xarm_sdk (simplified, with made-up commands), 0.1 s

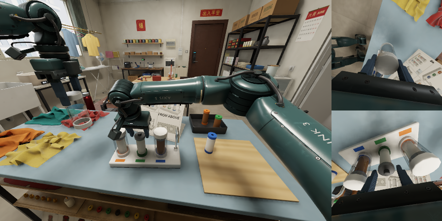R 485 66 138, 34 -7 -94, 20 98 0, 53. L 494 269 298, 0 0 -100, 100 -4 0, 55. Base. Head -5 28. Camera 120 -8 432, 88 -8 -46, -9 -100 0
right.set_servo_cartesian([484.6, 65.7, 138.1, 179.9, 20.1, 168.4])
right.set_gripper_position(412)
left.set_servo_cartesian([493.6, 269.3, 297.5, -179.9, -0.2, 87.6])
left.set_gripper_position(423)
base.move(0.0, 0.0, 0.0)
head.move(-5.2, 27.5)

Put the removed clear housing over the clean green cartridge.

right.set_servo_cartesian([484.5, 65.8, 138.4, 179.9, 20.1, 168.4])
right.set_gripper_position(485)
left.set_servo_cartesian([493.6, 269.2, 298.2, -179.9, -0.2, 87.6])
left.set_gripper_position(347)
base.move(-0.1, 0.0, 0.0)
